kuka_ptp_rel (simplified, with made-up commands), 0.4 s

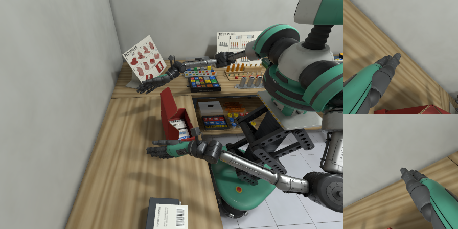R joints 47 40 -41 87 60 -34 75, 663 -125 199, 28 87 -41, 92 -36 -14, 29, tips 56 104 74, 27 143 97, 4 153 102, -17 145 97, -40 123 86. L joints 35 50 -40 99 60 -26 93, 606 138 168, 30 -92 -25, -87 -38 33, 29, tips 55 -104 74, 27 -143 97, 5 -153 102, -17 -146 97, -40 -123 85. Torso joints 282. Base. Camera 611 577 713, -5 -72 -69, -100 7 -1

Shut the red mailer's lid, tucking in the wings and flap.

R: PTP_REL {A1 -9.97, A2 -6.26, A3 17.10, A4 -1.71, A5 10.89, A6 -12.41, A7 -15.21}
R: GRIP(29.3)
L: PTP_REL {A1 0.10, A2 0.04, A3 0.06, A4 0.09, A5 0.01, A6 -0.13, A7 0.07}
L: GRIP(29.7)
